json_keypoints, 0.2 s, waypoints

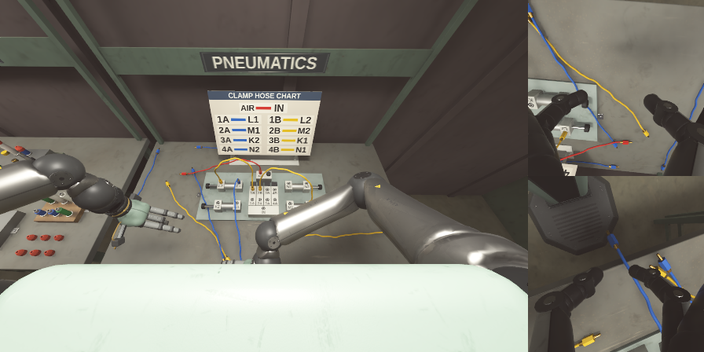R 156 57 82, -10 26 -96, 21 95 24, 29, tips 0 -24 145, 23 103 129, 0 23 147, -23 102 129. L 312 390 210, -1 -6 -100, 2 100 -6, 64, tips 0 42 140, 23 -103 129, 0 -40 142, -23 -103 129. Base. Head 0 57. Camera 124 3 818, 54 0 -84, 0 -100 0
{"right": {"points": [167.9, 25.7, 197.6, 151.1, 33.5, 76.5, 161.7, 80.4, 88.1], "thumb": [0.0, -24.4, 144.7], "index": [23.0, 102.6, 129.0], "middle": [0.0, 22.8, 146.8], "ring": [-23.0, 102.5, 128.9]}, "left": {"points": [313.0, 397.3, 329.7, 312.4, 432.4, 207.5, 310.9, 348.3, 212.3], "thumb": [0.0, 41.7, 140.1], "index": [23.0, -102.7, 128.9], "middle": [0.0, -40.2, 141.7], "ring": [-23.0, -102.8, 128.9]}, "base": [0.0, 0.0, 0.000], "head": [0.000, 0.999]}

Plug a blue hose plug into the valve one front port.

{"right": {"points": [163.3, 64.1, 159.5, 144.8, 51.7, 39.0, 144.6, 101.1, 44.2], "thumb": [0.0, -24.3, 145.0], "index": [23.0, 102.4, 129.1], "middle": [0.0, 23.2, 146.0]}, "left": {"points": [312.9, 396.7, 329.9, 312.4, 432.0, 207.7, 310.9, 347.6, 212.6], "thumb": [0.0, 42.4, 140.2], "index": [23.0, -102.1, 129.6], "middle": [0.0, -40.1, 141.7], "ring": [-23.0, -103.7, 128.1]}, "base": [-0.2, 0.0, 0.000]}
